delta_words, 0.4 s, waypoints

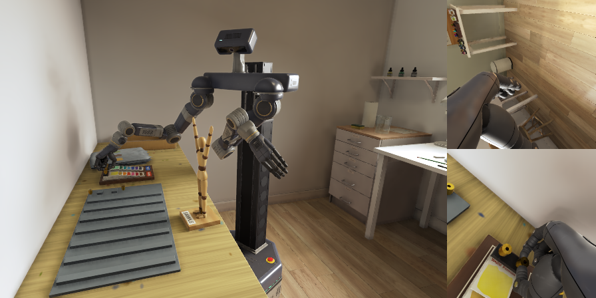R -585 483 1278, 0 100 -1, -93 0 -38, 3, tips 14 34 106, 18 59 108, 7 45 63, -10 43 56, -22 42 51. L 205 348 993, 69 65 31, -14 -29 95, 96, tips 15 12 123, 21 -106 124, 4 -106 125, -13 -107 122, -28 -104 102. Base. Camera 533, 0 27 96, 100 -1 0

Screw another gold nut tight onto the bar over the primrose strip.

R right 1 away 2 tipaway 1 cw 16 close 3t508523484i505479484m500499501r500500500l500500500 L right 0 tipaway 0 B500500500
